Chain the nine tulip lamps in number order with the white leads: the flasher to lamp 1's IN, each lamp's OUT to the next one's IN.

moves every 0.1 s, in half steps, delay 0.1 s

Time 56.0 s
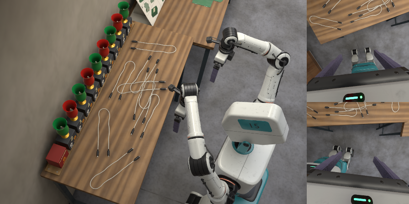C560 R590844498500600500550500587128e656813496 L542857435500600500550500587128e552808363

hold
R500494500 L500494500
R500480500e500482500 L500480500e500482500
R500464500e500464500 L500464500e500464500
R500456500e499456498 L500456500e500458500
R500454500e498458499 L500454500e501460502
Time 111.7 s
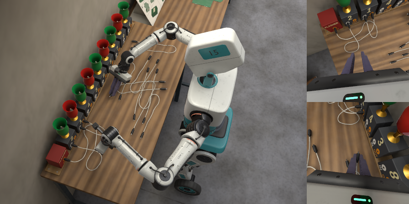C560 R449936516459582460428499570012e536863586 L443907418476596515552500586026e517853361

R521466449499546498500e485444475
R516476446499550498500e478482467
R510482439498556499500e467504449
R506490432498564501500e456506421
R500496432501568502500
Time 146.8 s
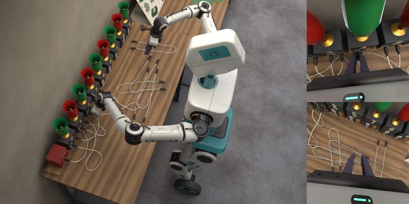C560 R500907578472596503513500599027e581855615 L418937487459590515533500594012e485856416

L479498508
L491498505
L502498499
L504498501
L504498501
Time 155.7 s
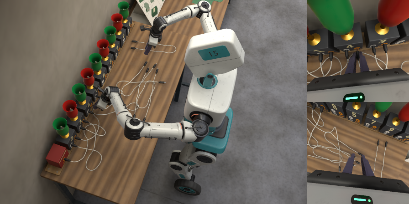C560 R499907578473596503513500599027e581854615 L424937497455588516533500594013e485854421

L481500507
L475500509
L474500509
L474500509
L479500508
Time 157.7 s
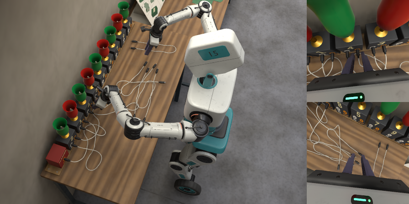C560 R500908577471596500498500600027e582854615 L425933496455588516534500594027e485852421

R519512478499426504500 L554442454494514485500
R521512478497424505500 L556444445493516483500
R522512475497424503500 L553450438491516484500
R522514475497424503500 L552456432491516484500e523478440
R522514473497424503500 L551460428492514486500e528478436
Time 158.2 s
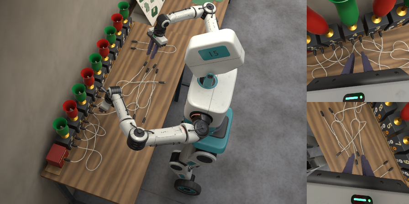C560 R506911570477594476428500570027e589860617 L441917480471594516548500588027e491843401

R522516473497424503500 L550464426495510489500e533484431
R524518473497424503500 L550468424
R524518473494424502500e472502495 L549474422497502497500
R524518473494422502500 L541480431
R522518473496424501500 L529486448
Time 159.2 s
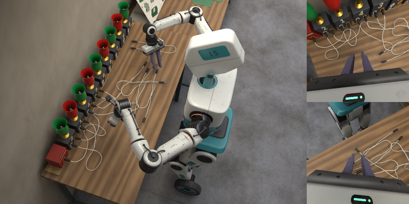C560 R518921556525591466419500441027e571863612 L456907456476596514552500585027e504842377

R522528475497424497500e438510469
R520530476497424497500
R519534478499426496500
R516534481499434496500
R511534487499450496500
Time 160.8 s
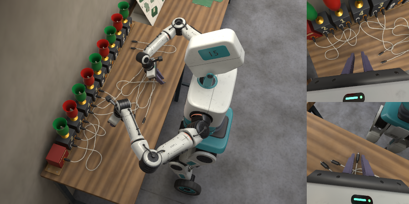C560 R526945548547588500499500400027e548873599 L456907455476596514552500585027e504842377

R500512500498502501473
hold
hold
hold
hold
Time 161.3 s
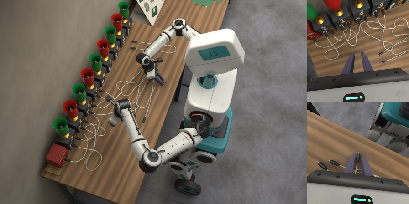C560 R526948548547588498498499400014e548875599 L456907455476596514552500585027e504842377

hold
R500496500
R498476501500504500500
R492454502500512500500
R482440503500536500500
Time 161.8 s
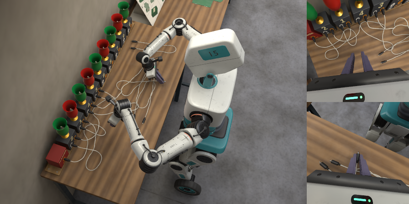C560 R525942548547588496494499400013e549873600 L456907455476596514552500585027e504842377

R471434506500560500500e525470522
R465444508500570500500e529474523
R458458507500572500500e531482523
R457470510500572500500e531486521
R455476510500572500500
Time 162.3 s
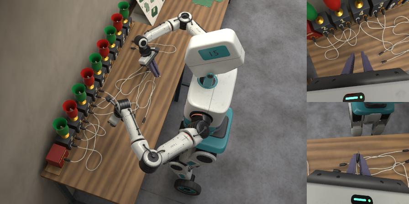C560 R516929550537588472440499420013e556867605 L456908455476596514552500585027e504842377

R455482508500570500500
R455486508500570500500
R451490509500572500500
R451494509500572500500e533492516
R451496511500570500500e528488513
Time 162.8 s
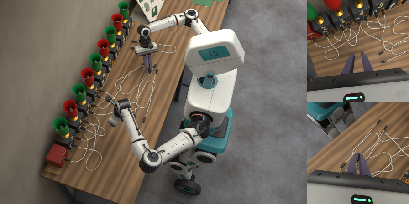C560 R501925553508588453401500484013e567866611 L456907455476596514552500585027e504842377

R449498512500570500500
R449502510500572500500
R449502510501572502500
R449504510500570500500
R447506512500572500500
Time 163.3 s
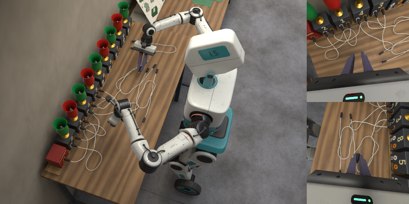C560 R489925555479588458410499544013e572865613 L456907455476596514552500585027e504842377

R445508511500572500500e488488495
R445508511500572500500e477486492
R444512513500572500500e465490487
R444514513500572500500e453494480
R442516514500572500500e445496474
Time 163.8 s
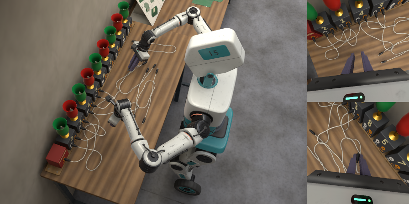C560 R471928559456588484465500594013e565862610 L456907455476596514552500585027e503841377

R440520514500572500500e434500464
R436522517500574500500e428504456
R436524517501570502500e426510448
R444526515501552502500e436510449
R454524515500532500500
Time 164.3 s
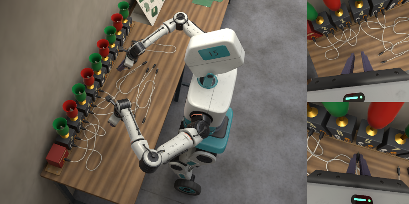C560 R456934563455588511523500597013e549863600 L456908455476596514552500585027e504842377

R474512509500516500500
R490506503
hold
hold
hold
hold
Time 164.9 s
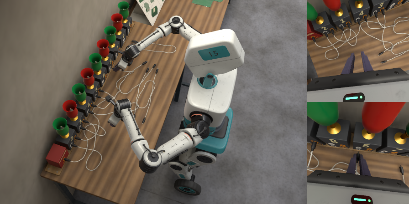C560 R451936564456588516534499594013e542865594 L456907455476596514552500585027e504842378

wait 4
R491502505502500508500
R481502505504498514500
R479502506503498510500
R481500505
R481498505
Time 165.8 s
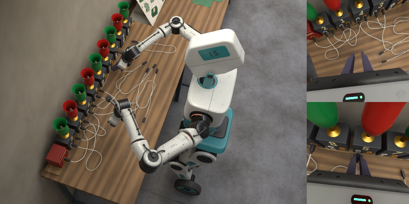C560 R447937566450585517533500594013e542866594 L456907455476596514552500585027e504842377

R481498507
R477498508
R476498511
R480498510
R484498509
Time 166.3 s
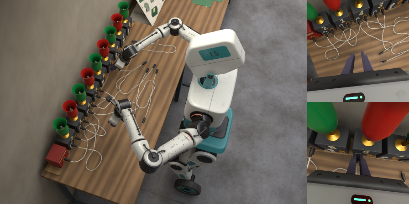C560 R445937566452586517533500594013e541867592 L457907455476596514552500585027e504842377

R495498504
R504498501
R506498500
R506498498
hold
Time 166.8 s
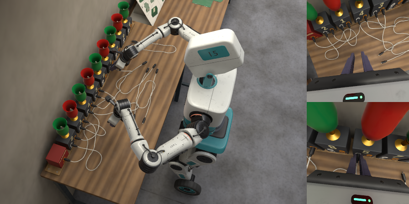C560 R445937566450585517533500595013e542867594 L456908455476596514552500585027e504842377

hold
R506498498501500498514
hold
hold
hold
R510492499500504500500
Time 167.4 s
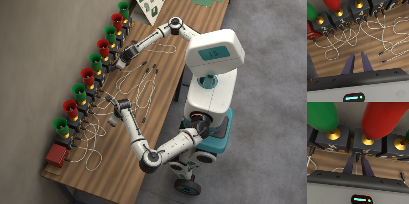C560 R445936566451585518533499594027e542866593 L456907455476596514552500585027e504842378

R526476495498508501500
R548460495498520501500e514472513
R573454501499542498500
R589458509499558498500
R597468515499566498500
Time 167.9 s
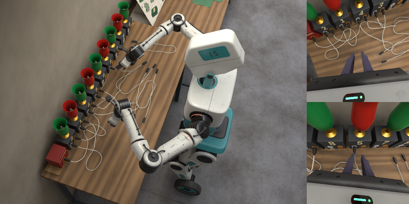C560 R461927566458585530559500581027e545860596 L456907455476596514552500585027e504842377

R601480520497570497500e499484498
R599486523497574497500
R598494525499574496500
R596504526499572496500e502492501
R592510527498572499500e510472506
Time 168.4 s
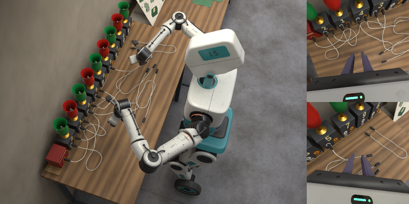C560 R486923572483587547595501532027e545859597 L456907455476596514552500585027e504842378

R590514527498574499500e515464508
R586522526498574499500e518476512
R582530525498572499500e521488515
R566536521498562499500e518496514
R544538515498546501500e511506509
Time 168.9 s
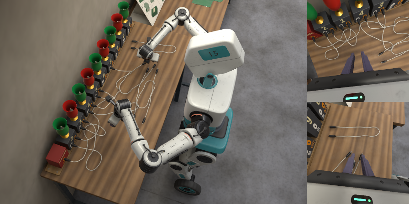C560 R509930579517588545594500465027e550853599 L456908455476596514552500585027e504842377

R524532506498528501500e506512507
R509518502500512500500e504512505
Re501506502
R500500500
hold
hold
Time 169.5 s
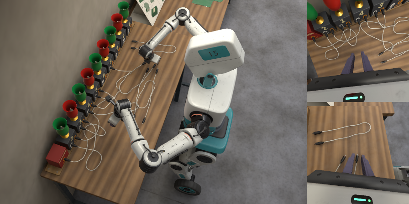C560 R514935580524588541586501448027e551855601 L456907455476596514552500585027e504842377

R498530499498502499493
R498558499498504499500
R498556501
R500540500
R500524500
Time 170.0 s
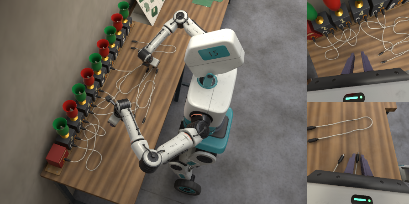C560 R514945580526588539585499447020e549859600 L456907455476596514552500585027e504842377

R499512498500500500480
hold
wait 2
R498498501
R498478499498498501500
R493450498500490500500e504468501
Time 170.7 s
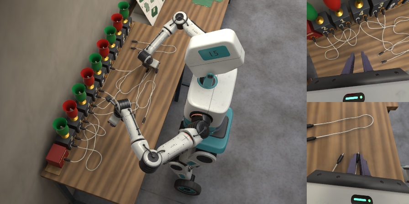C560 R513947580526588540585499447013e549861600 L456907455476596514552500585027e504842377

R478424496500468500500
R461414492500448500500
R443428489500434500500
R434452487502426499500
R428472487500424500500e498478492
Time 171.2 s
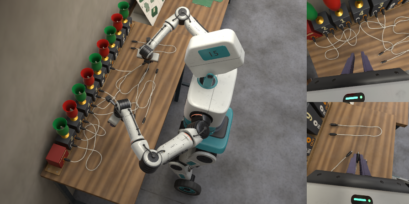C560 R503928578506588546599499489013e550850599 L456907455476596514552500585027e504842377

R424486486500424500500e504484499
R420498487500424500500e508496506
R418506487500424500500e508504508
R414516490498424501500e511510511
R411524493498424501500e509518512
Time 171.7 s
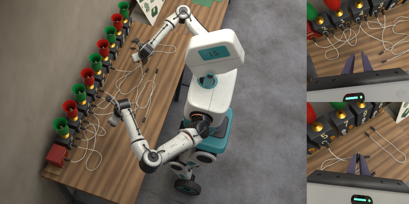C560 R483925574477588541585499552013e550848599 L456907455476596514552500585027e504842377

R406532499501426502500e505524509
R405538503501432502500e494530502
R419536508498452501500e488526495
R442528510498472501500
R469518507501488502500
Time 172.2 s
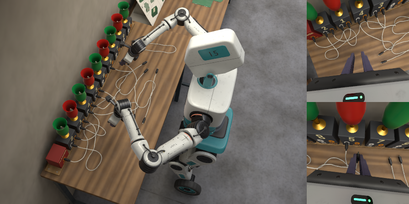C560 R459934574457589518538499593013e549854600 L456908455476596514552500585027e504842377

hold
R498502501500500500500
hold
hold
hold
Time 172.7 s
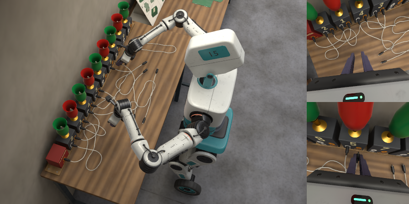C560 R454936575456588516533499595013e548856599 L456907455476596514552500585027e504842377

R490502503
R481502505499502498500
R479502506
R481500507
R481498507501500502500
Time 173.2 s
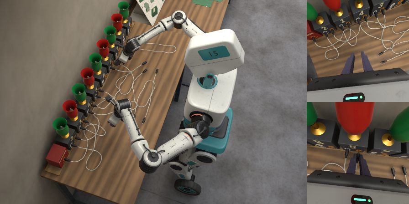C560 R451937576457589516533499594013e545857596 L456907455476596514552500585027e504842378

R481498507
R477498508
R474498511
R476498511
hold
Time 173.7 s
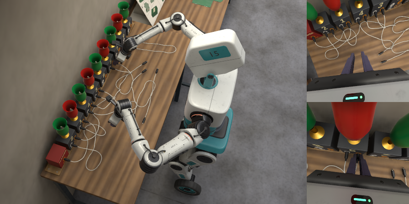C560 R448936577458590516533499594013e543858595 L457907455476596514552500585027e504842378

R495500504
R504500501
R506500498
hold
hold
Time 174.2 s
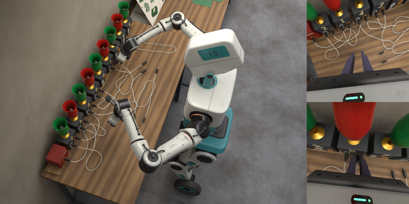C560 R448937577456588516533499594013e544858596 L456908455476596514552500585027e504842377

R504500499499500498514
hold
hold
R506500498
hold
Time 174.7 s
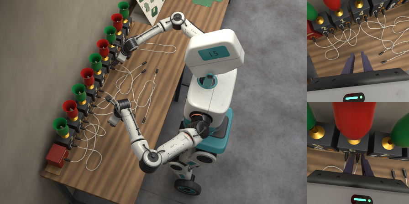C560 R449937577457589516533499594027e544858596 L456907455476596514552500585027e504842378

hold
R508490500500504500500
R524474496498510501500
R544462494498526501500e515466508
R561456496500550500500
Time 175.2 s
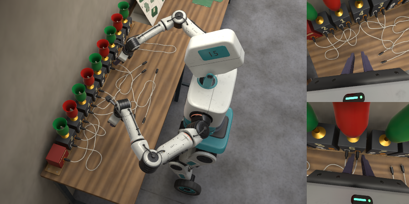C560 R453933576457589518539500592027e546856597 L456907455476596514552500585027e504842378

R569460502500566500500
R566472505500572500500
R561482510500572500500
R557488511501572498500e482484478
R556494514501572498500
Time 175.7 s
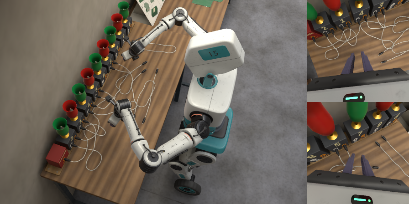C560 R472924578479588542590501545027e545848594 L456907455476596514552500585027e504842377

R553498512500572500500
R554504514500572500500
R552508515500570500500
R548512516500570500500e492510494
R548514516499570498500e492508494
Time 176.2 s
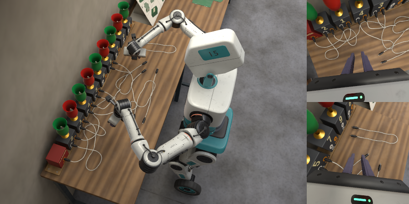C560 R485925582507589546599501484027e542850592 L456907455476596514552500585027e504842377

R545520515499570498500
R544528515502572499500
R535532513502562499500
R523534508500546500500
R514528505500528500500
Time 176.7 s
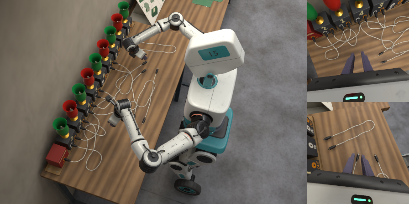C560 R496932585534588533570500428027e541855592 L456907455476596514552500585027e504842377

R504516501
R500506500
hold
hold
hold
R498528501501504502500
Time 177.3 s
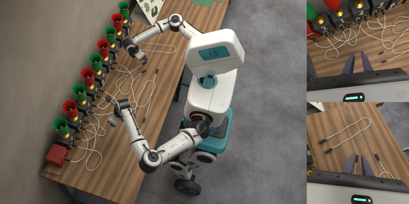C560 R498935586537588530564500423027e541858592 L456907455476596514552500585027e504842377

R498554499501508502500
R500556500e492520492
R498542501e494512493
R500524500e498514499
R500510500500500500473e500510500
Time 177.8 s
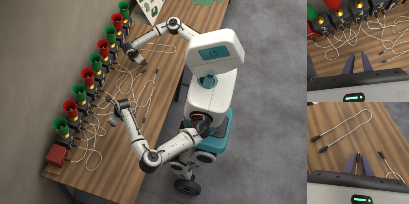C560 R497947586537588529561500421027e539864591 L456907455476596514552500585027e504842377

R500504500
hold
hold
hold
hold
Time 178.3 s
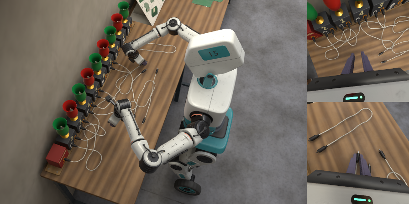C560 R497948586537588529561500421013e539864591 L456907455476596514552500585027e504842377

R500494500
R501474502500496500500
R500450508500490500500
R497428526500468500500
R495418543500442500500e538446531
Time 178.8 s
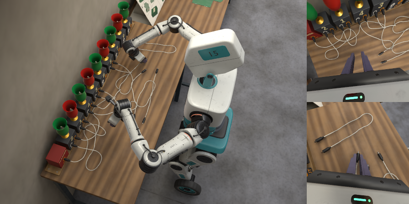C560 R497937588533588533570501429013e542859594 L456907455476596514552500585027e504842377

R494432555500430500500e550450538
R495454564499426498500e557464540
R492472569499426498500e566478544
R490482571499426498500e575488546
R489492574501424498500e583496546
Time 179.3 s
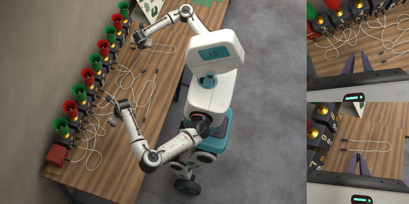C560 R495925606503589546600500492013e559850606 L456907455476596514552500585027e504842377

R489498574502424499500
R485504573500424500500
R483510573500424500500
R479516574500424500500
R474522573500424500500
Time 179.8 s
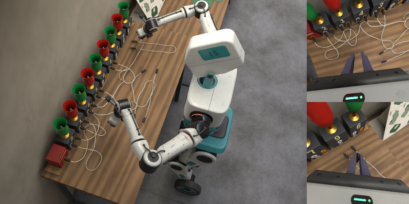C560 R491926625474589538584500555013e579853614 L456907455476596514552500585027e504842377

R469528569500430500500e529516507
R464530564500434500500e502514501
R460530552502446499500e481514497
R458528536502464501500e461514494
R466520520502482501500e465508493
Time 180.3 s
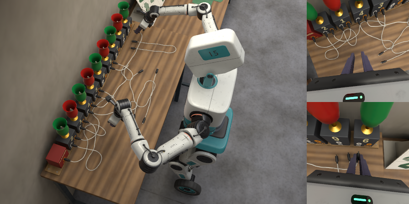C560 R481935643457589516536501593013e581859615 L456907455476596514552500585027e504842377

R484510509
R494502502500498500500
hold
hold
hold
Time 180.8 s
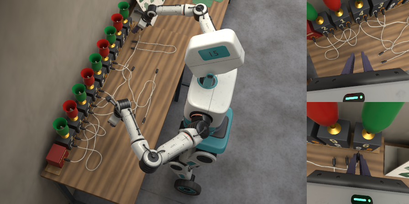C560 R478936644456588515534500594013e579860615 L456907455476596514552500585027e504842377

hold
R500500500
R492502502
R483502505500498500500
R481502505
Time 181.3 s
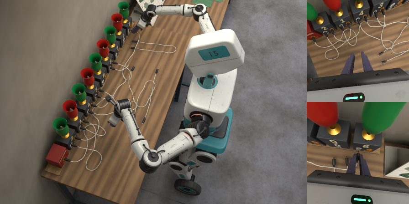C560 R476936644456588515533500594013e577860614 L456907455476596514552500585027e504842377

R483500505
R483498505
R479498506
R477498508
R475498509
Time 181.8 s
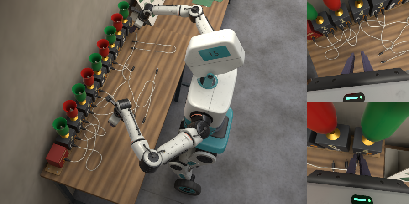C560 R473937645457589514533500594013e571861612 L456907455476596514552500585027e504842378

R479498508
R485498506
R494498502
R504498499
R506498498
